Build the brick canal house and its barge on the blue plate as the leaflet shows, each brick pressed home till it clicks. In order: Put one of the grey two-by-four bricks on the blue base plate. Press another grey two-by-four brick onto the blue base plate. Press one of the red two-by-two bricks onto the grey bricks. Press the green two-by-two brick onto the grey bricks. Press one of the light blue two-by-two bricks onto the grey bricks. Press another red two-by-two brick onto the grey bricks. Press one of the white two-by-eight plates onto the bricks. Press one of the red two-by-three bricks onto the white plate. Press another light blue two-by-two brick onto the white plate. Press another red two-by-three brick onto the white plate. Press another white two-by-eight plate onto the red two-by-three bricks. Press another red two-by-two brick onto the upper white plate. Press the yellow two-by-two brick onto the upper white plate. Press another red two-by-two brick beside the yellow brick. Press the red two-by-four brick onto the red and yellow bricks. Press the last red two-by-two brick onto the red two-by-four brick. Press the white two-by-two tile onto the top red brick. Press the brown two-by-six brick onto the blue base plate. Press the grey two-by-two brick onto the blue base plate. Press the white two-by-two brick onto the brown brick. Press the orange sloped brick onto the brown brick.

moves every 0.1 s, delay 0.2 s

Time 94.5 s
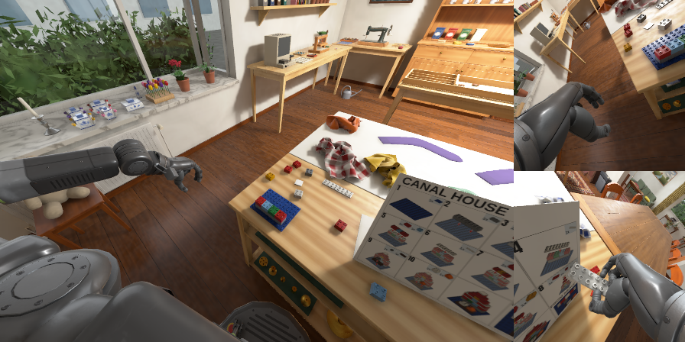C545 R656601256499600503597502478016t517525607i518567607m506544564r490542557l478541552e631552183 L441613356500600501450500414042t515482624i524425625m507425626r490459566l479461560e375544282 E525542

R453500530500490501500
R453499530500490501500
R452501530500490501500
R453500530501490501500
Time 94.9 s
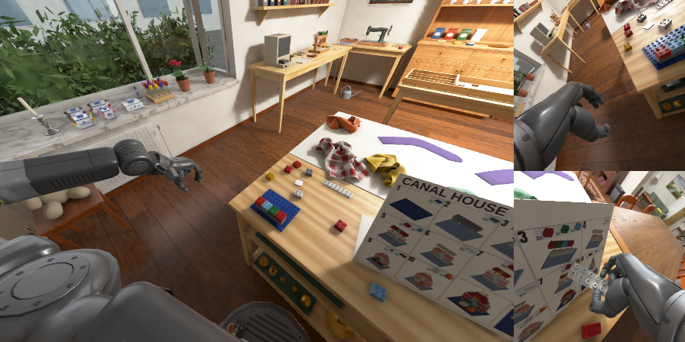C545 R635601269498600504600502492016t517525607i518567607m506544564r490542557l478541552e635550196 L441613356500600501450501414042t515482624i524425625m507425626r490459566l479461560e375545282 E525542

R454499530501490501500e502492547
R453500529501490502500
R453499529500490501500
R454500529500490501500
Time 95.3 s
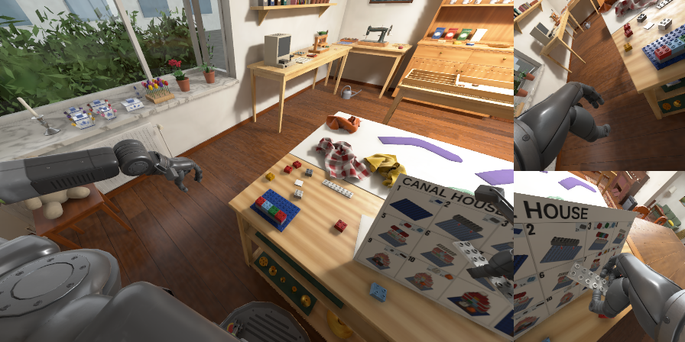C545 R615600282497600504600503507016t517525607i518567607m506544564r490542557l478541552e636547216 L441613356500600500450500414042t515482624i524425625m507425626r490459566l479461560e375545282 E525542

R454500530501490501500e487485553
R454500529501490501500e481472552
R454499528501490501500e477478550
R453498528500490502500e475483548
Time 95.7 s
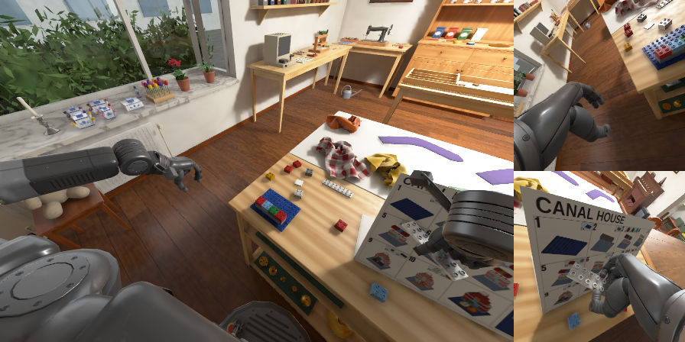C545 R592600295496600504597503523016t517525607i518567607m506544564r490542557l478541552e630540239 L441613355500600500450500414042t515482624i524425625m507425626r490459566l479461560e375544281 E525542

R453501528500490502500e471484545
R455499529501490501500e469488542
R454500529501490501500e469497540
R453499529501490501500e467501538
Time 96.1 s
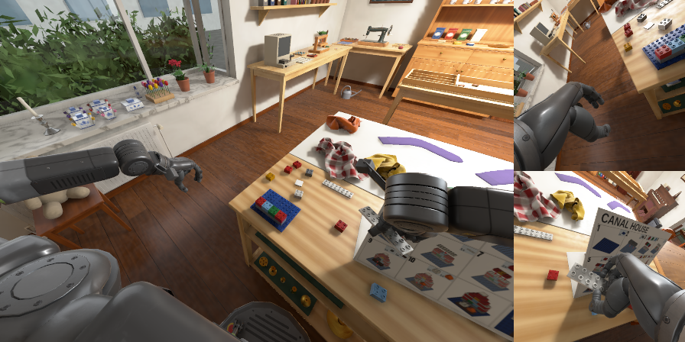C545 R572600308494600504593505537016t517525607i518567607m506544564r490542557l478541552e618534259 L441613355500600500450500414042t515482624i524425625m507425626r490459566l479461560e375544281 E525542

R454499528501490501500e465500534
R454499528501490501500
R454499529501490501500
R453500529500490501500
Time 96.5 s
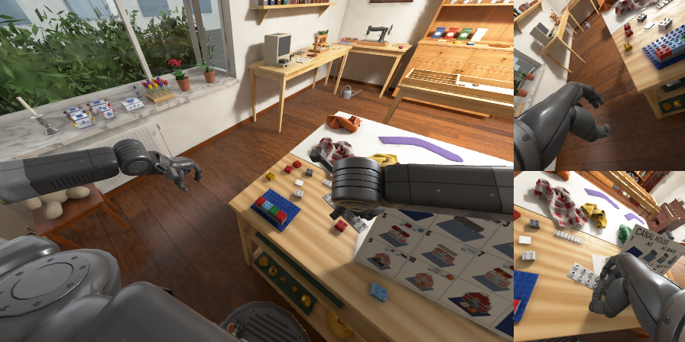C545 R552600320492600503586505550016t517525607i518567607m506544564r490542557l478541552e604534274 L442613355500600500450500414042t515482624i524425625m507425626r490459566l479461560e375544281 E525542

R453500528500490501500
R454501528501490502500
R456507527501490502500e463516519
R458516525501490501500e465533518
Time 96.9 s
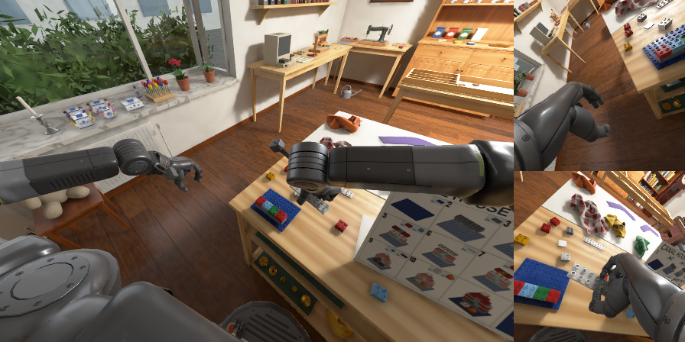C545 R532601333491600502578506563016t517525607i518567607m506544564r490542557l478541552e587536284 L442613355500600500450500414042t515482624i524425625m507425626r490459566l479461560e375544281 E525542

R465528522501492501500e471550514
R474541516501494501500e477561508
R485547510e484556502
R494548504e491552496
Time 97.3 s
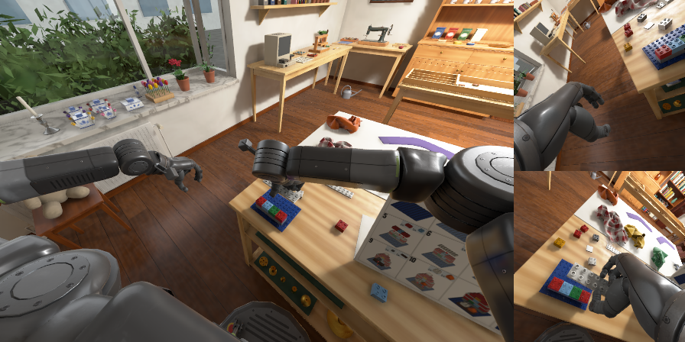C545 R517610342490599500570507571016t517525607i518567607m506544564r490542557l478541552e575554290 L442613355500600500450500414042t515482624i524425625m507425626r490459566l479461560e376545281 E525542

R499540500501499500500e494538495
R501527499e497524495
R501516499e497518496
R501508499e498514497
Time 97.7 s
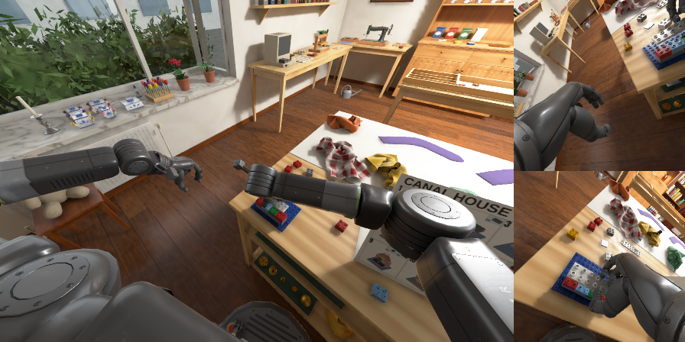C545 R514628343489599501568507573016t517525607i518567607m506544564r490542557l478541552e572571288 L442613355500600500450500414042t515482624i524425625m507425626r490459566l479461560e376545281 E525542

R502503499e499509498
R502501499
hold
hold
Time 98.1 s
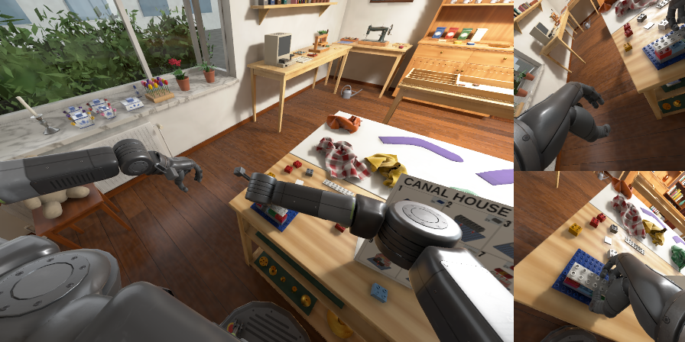C545 R514631343489599501568507573016t517525607i518567607m506544564r490542557l478541552e572575287 L442613355500600500450500414042t515482624i524425625m507425626r490459566l479461560e376544281 E525542

hold
hold
R502499499
R503499499
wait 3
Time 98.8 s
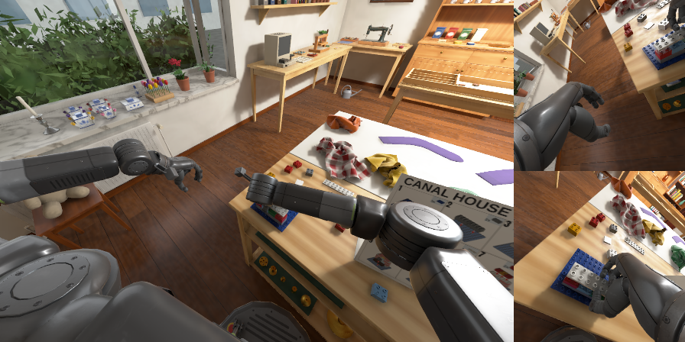C545 R515632343489599501568507573016t517525607i518567607m506544564r490542557l478541552e573575287 L442613355500600500450500414042t515482624i524425625m507425626r490459566l479461560e376544281 E525542

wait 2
R499502498501500501500
R498505498
R499506498
R500505498
R500505499
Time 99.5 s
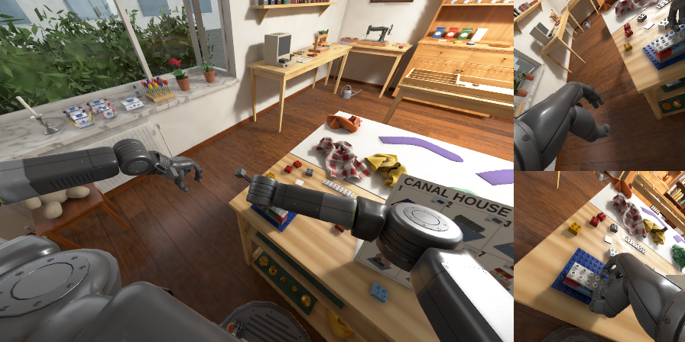C545 R514633343489599502568507573016t517525607i518567607m506544564r490542557l478541552e573576287 L442613355500600500450500414042t515482624i524425625m507425626r490459566l479461560e376544281 E525542

R501504499
R501503499
R501504499
hold
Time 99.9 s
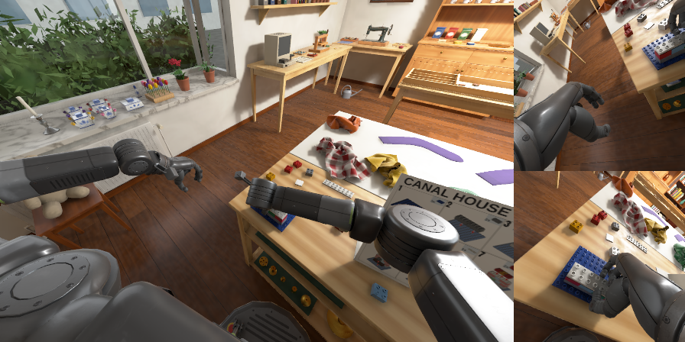C545 R514635343488599502568506573016t517525606i518567607m506544564r490542557l478541552e572576287 L442613355500600500450500414042t515482624i524425625m507425626r490459566l479461560e376544281 E525542

hold
R501502500t499501499i500496499
R501501500t500501500i500499500
R502500500t500499500i500501500
R502498500t500498500i500502500
R502493500t500497500i500502500
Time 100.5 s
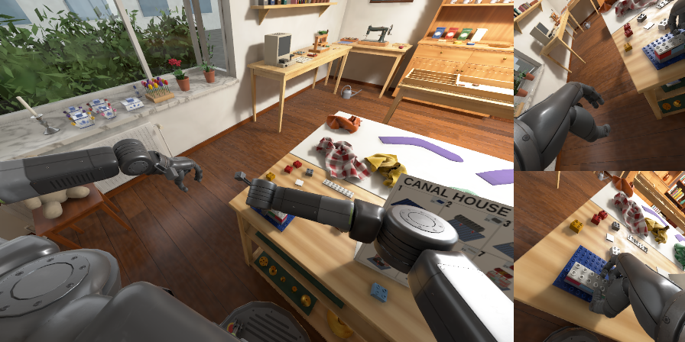C545 R514635343488599502568507573016t517525606i517568607m506544564r490542557l478541552e572577287 L442613355500600500450500414042t515482624i524425625m507425626r490459566l479461560e376545281 E525542

R501486500t500497500i500503500
R501479499t499493501i499507500m500499504r500500502l500499502
R501476499i499507500m500499507
R501483499m500499507r500499506l500499505
